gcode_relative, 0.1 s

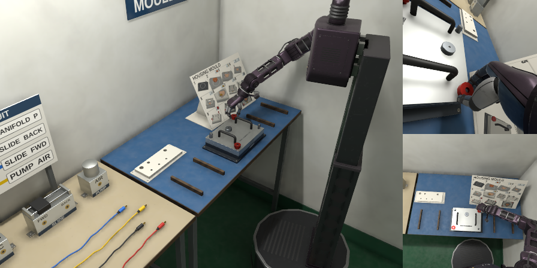R 462 -124 75, -1 -1 -100, 74 67 -1, 20, tips 18 22 104, 15 58 105, 3 52 104, -8 35 47, -18 35 43. Base. Camera 1 1423 1070, 32 -76 -57, -92 -38 0

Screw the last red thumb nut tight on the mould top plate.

G91 G1 X-0.3 Y-0.2 Z0.0 A-0.1 B0.1 C-8.4 S4.1
M100 (thumb) -1.5 0.2 0.5
